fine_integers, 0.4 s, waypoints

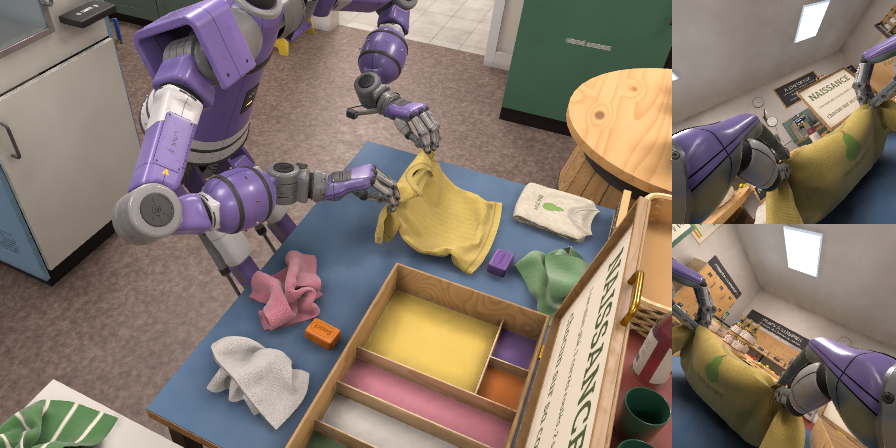R 439 -102 916, 69 31 -66, 60 28 75, 0, tips 19 47 121, 21 61 127, 5 55 126, -12 50 122. L 440 109 916, 69 -32 -65, -59 28 -76, 0, tips 16 -49 121, 23 -59 126, 4 -57 125, -12 -51 122. Base. Camera 765 -1006 1699, -33 67 -66, 89 45 0
43874,-10170,91634,13546,21153,9617,0,1860,4733,12104,2107,6054,12650,488,5549,12580,-1245,4985,12199,43954,10878,91622,-13443,21187,-9667,0,1571,-4904,12067,2254,-5925,12619,408,-5740,12525,-1244,-5126,12191,0,0,0

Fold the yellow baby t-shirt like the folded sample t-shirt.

40558,-10196,89858,13060,20347,10581,0,2098,7886,10094,1987,3177,11295,502,4173,11854,-1245,4979,12200,40559,10828,89882,-13005,20392,-10700,0,2071,-7982,10054,1900,-3155,11288,501,-4555,11860,-1244,-5118,12192,-1,1,1
